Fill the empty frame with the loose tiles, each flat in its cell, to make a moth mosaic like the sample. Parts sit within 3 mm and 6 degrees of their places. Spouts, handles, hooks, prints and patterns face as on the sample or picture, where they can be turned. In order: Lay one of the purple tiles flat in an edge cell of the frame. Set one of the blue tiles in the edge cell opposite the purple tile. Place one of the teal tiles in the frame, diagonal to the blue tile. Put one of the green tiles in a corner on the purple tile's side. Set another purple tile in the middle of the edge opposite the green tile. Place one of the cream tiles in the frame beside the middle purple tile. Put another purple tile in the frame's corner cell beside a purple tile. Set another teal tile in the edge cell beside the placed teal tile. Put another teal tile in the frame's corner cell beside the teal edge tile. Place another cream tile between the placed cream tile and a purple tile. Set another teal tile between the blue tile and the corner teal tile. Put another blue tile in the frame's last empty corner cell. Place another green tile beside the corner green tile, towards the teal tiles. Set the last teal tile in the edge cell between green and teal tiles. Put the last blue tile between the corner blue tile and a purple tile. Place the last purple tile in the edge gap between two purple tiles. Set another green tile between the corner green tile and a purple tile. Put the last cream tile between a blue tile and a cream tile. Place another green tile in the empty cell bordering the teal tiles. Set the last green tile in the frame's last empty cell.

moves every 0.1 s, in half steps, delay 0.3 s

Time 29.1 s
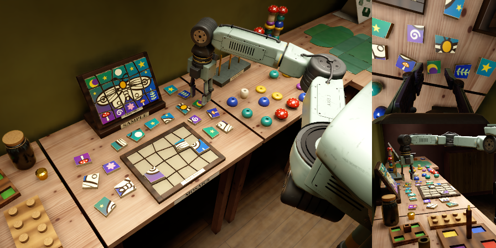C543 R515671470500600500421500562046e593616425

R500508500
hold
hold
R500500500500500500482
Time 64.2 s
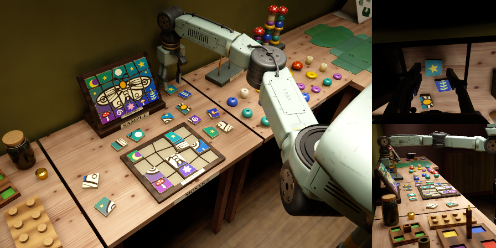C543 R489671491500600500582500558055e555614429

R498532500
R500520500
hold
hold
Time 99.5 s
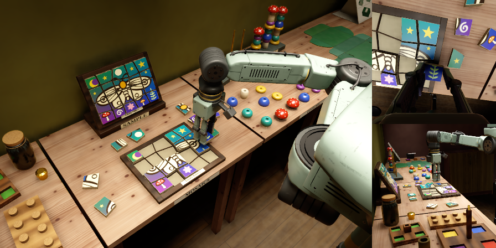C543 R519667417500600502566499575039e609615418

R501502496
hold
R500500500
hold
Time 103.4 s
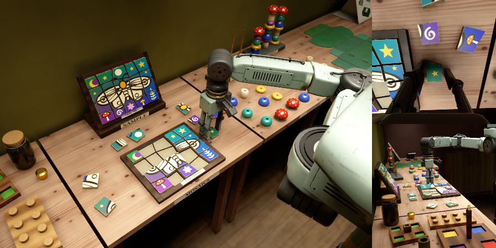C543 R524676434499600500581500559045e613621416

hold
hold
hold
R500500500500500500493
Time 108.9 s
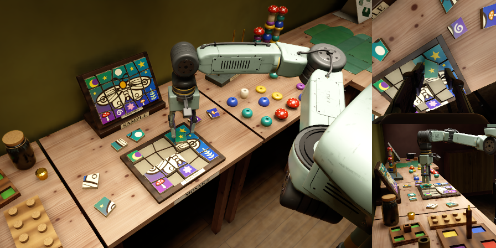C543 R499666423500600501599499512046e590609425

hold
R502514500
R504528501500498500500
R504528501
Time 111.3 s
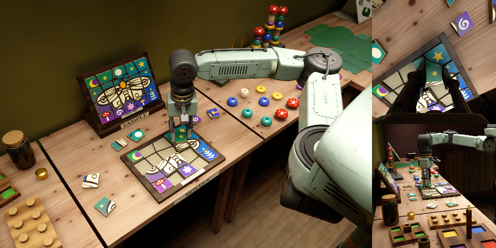C543 R499671423500600500599500510034e589612426

R465490482500540500500e462478506
R444494474500562500500e441478510
R427500466500580500500e424478510
R422504463500588500500e416482509
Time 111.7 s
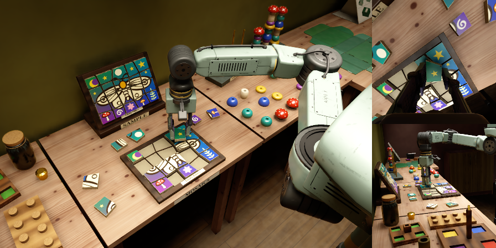C543 R497668422500600500600500505034e588610426

R424506463502586502500e419486505
R433510467502578502500e430488501
R454512478500554502500e453496500
R476510489500530502500e476498499
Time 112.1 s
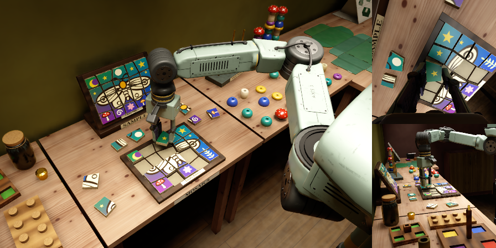C543 R484667416501600500590499456034e573605428

R491506496
R498500500500504500500
R500498500
R500500500500500500500
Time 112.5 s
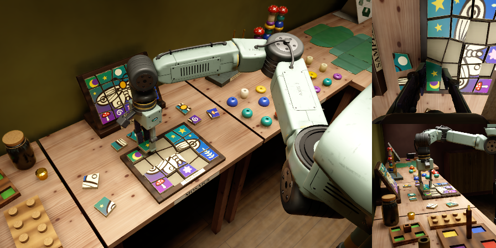C543 R474669411500600500565500424034e562604428

R500502500
R500508500
R500516498
R500518498
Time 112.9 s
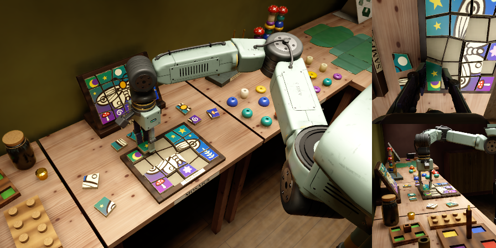C543 R474670411500600500563500423034e562604428

R500514498
R500510500
R500508500500500500510
R500504500500500500506
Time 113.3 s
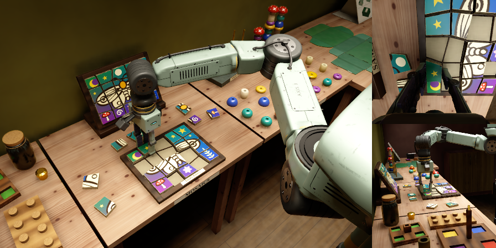C543 R474672411500600500564500423034e562605428

hold
hold
hold
hold
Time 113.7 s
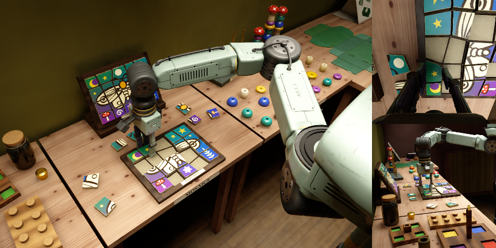C543 R474674411500600500564500423038e562606429

hold
hold
R500490500
R500480502500500500515
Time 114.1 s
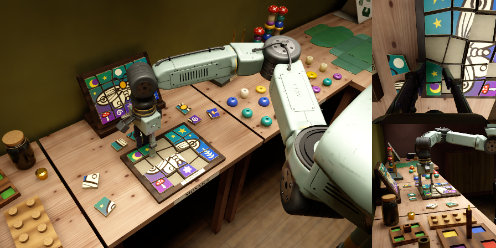C543 R474674410500600500564500423040e562606429

R496476507
R490484516500498500500
R478490536500496500500
R465496558500496500500e471504500
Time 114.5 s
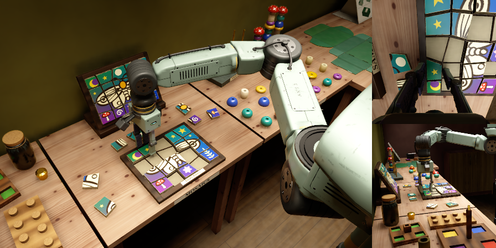C543 R474671411500600500564500423041e562605428

R459502569500494500500e467504499
R459506567500494500500
R472508547
R484508527502498500500
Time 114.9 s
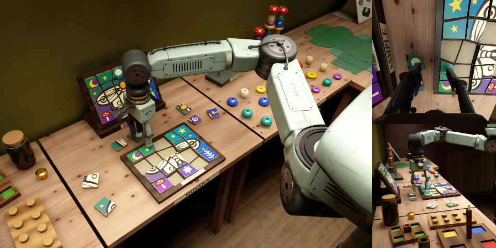C543 R468669420500600500565500424055e559605428

R494504511
hold
hold
R500500500
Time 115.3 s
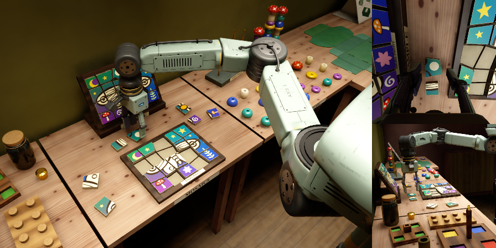C543 R463671428500600500568500426055e553607428

R500504500
R502516500
R502528498500502500500
R502528498
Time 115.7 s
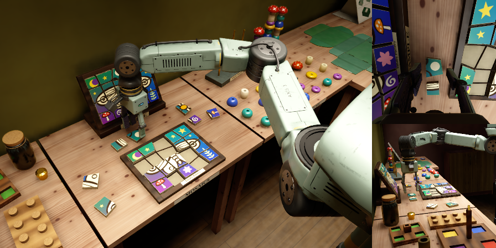C543 R463671428500600500568500426055e553607428

R502520500
hold
hold
hold
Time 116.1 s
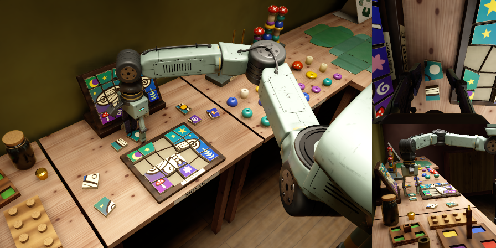C543 R463676428500600500567500426055e553610429

R498500500500500500483
hold
hold
hold
hold
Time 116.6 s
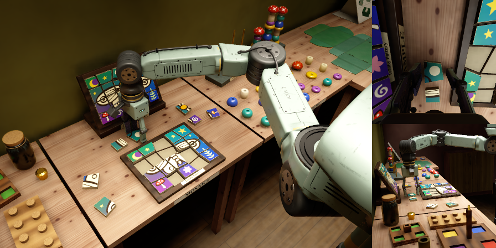C543 R463676428500600501567500426054e554610429

hold
R500500500500500500493
R500500500500500500504
hold
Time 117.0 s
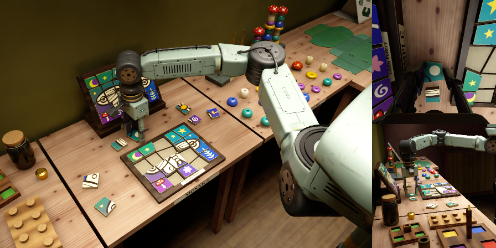C543 R463676428500600500567500426042e553610429

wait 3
R500488500
R500478498500498500500
R502466498500492500500e503478497
R507462497500482500500
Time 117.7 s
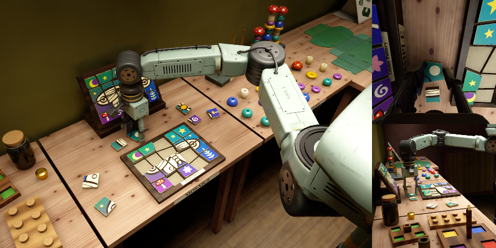C543 R463676428500600500567500426042e553610429

R511464496500458500500
R516474493498432500500
R521486490498414498500e520502502
R525490489500402498500e522502503
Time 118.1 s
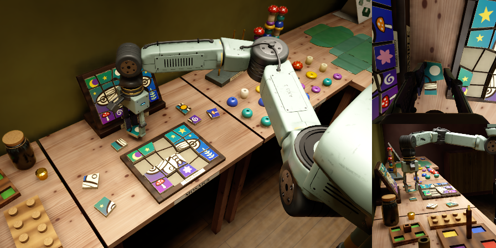C543 R464668428500600501577501437042e555607428

R525494487500400500500e524506503
R525500489498398500500e524512503
R523502489498398500500e522514503
R525500489500398498500e522514503
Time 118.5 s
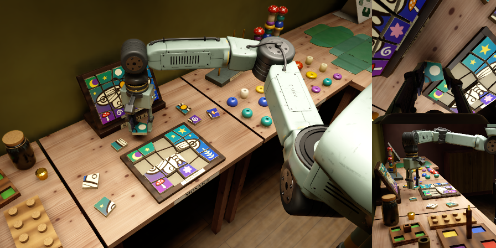C543 R468666426500600501599500488042e558607429

R525498487500400498500e520514502
R525500487500398500500e524510501
R525500489498400500500e524512501
R525500489500400500500e522512501
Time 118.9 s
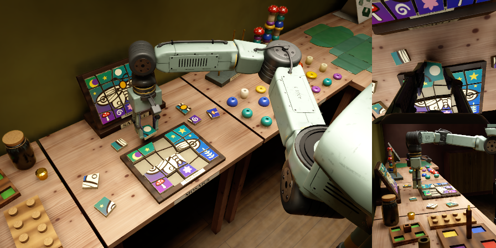C543 R474666423500600500582500557042e563610429

R523504489500398498500e518516502
R523508487500398498500e520514500
R523512489498406498500e520516500
R521514490498416500500e518518500
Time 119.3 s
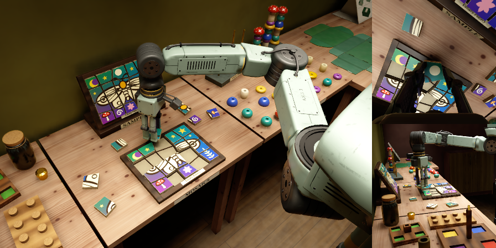C543 R479666421500600500524500597042e568612429

R514510493500440500500
R509510498500468500500
R504506499500486500500
hold
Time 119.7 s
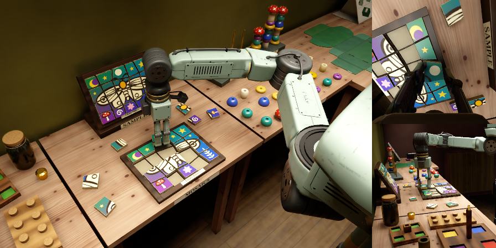C543 R483669418500600500463500593042e572616430

hold
hold
R500508500
R500516498
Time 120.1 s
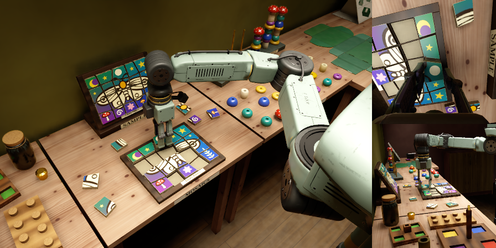C543 R484670418500600500454500589042e573617430

R500520498
R500516500
R500510502
R500506500500500500510
R500504500500500500505
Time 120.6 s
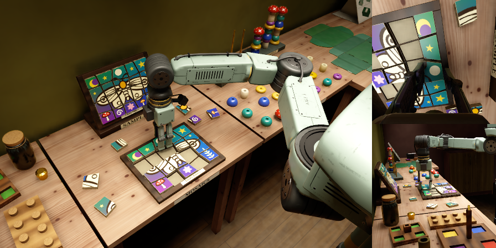C543 R484672418500600500454500589042e573619430

hold
hold
hold
hold
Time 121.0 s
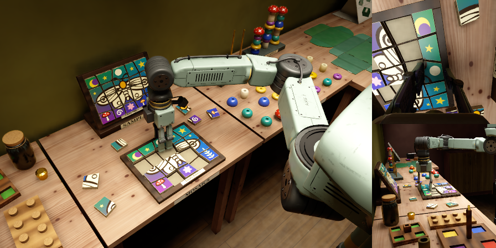C543 R484674418500600500454500589047e573619430

R500490500
R500480500500500500503
R505476505500496500500
R516482514500486500500
R538486535500466500500e540494494
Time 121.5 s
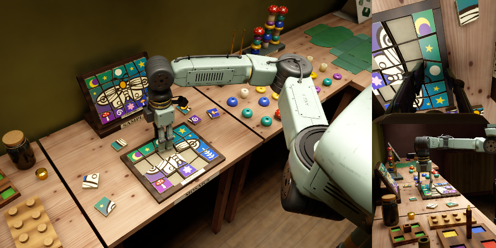C543 R484673418500600500454500589047e573619430

R558490553500448500500e559500490
R574494567500436500500e575506485
R582498575500428500500e576512481
R585498580500422498500e574512479
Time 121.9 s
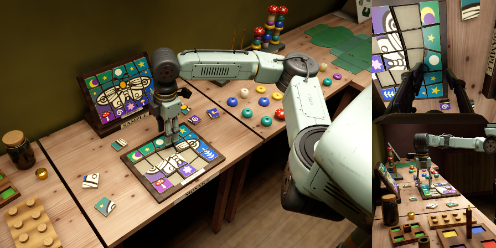C543 R491669424500600500436500577050e581618429

R584500577500422498500e566508477
R586502578500422498500e562510476
R582504575500424500500e558510476
R579506572500428500500e545508479
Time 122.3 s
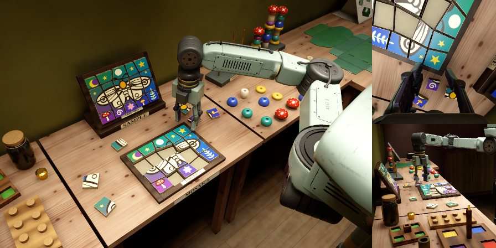C543 R508669440500600500406500534050e596620424

R569510562500436498500e534506483
R548510543500454498500e525506487
R528506524502474500500
R512502511502490500500
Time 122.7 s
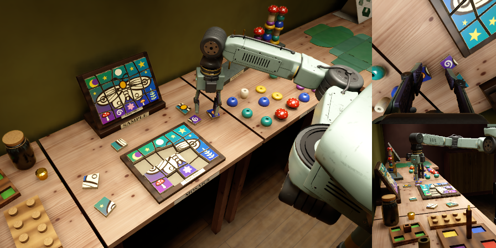C543 R522669453500600500401500490050e604622421

hold
R498500500
hold
hold
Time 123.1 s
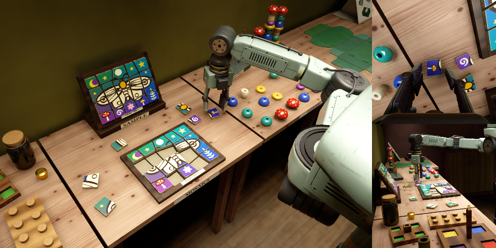C543 R528671458500600500404500473050e608623419

hold
R500516500
R500530500
R500532500
R498520500
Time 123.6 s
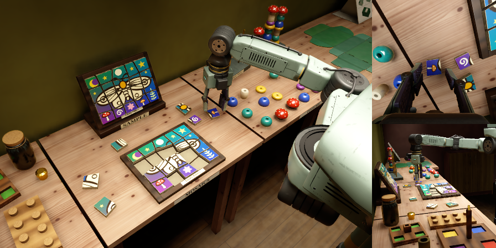C543 R527671458500600501404500473050e608623419

hold
hold
hold
R500500500500500500482
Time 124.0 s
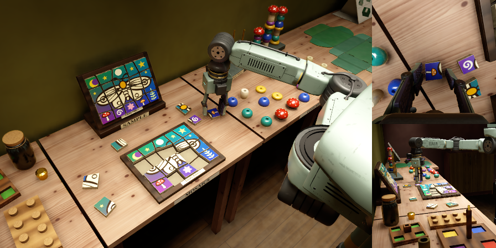C543 R527676458500600500404500473050e608626419

hold
hold
hold
hold
hold
